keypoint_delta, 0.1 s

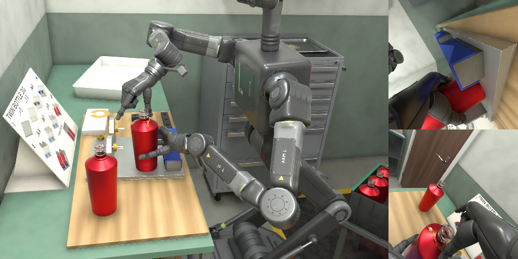R -163 534 1104, -16 98 -13, -74 -21 -65, 75, tips 15 -15 121, 15 106 124, 6 44 74, -10 40 66, -22 39 59. L -137 663 1116, -95 30 -8, 7 -3 -100, 70, tips 17 -3 125, 21 -89 128, 4 -85 126, -13 -86 122, -28 -98 105. Base. Camera 762, 2 46 89, 100 -5 0

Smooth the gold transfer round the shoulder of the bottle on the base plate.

R500496500497498497504500503t500503502i500500500m500500500r500500500l500500500 L500500500499501514501500485t497449491i500522500m501521494r500497500l501503501 B500500500
